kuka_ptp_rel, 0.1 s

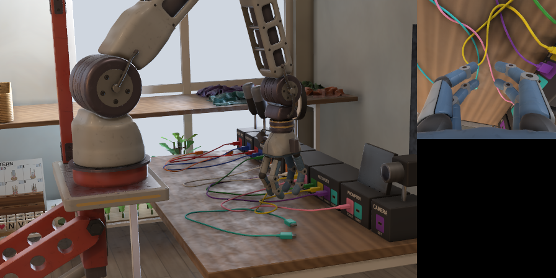R joints -10 39 125 0 15 -8, 700 80 67, 1 0 -100, 95 33 1, 29, tips 19 -23 146, 18 23 146, -18 23 146, -18 -23 147. Torso joints 446. Base. Camera 70 -1402 527, 28 94 -20, 96 -29 -3

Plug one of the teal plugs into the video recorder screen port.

PTP_REL {A1 1.41, A2 0.30, A3 0.93, A4 0.68, A5 -1.34, A6 -1.19}
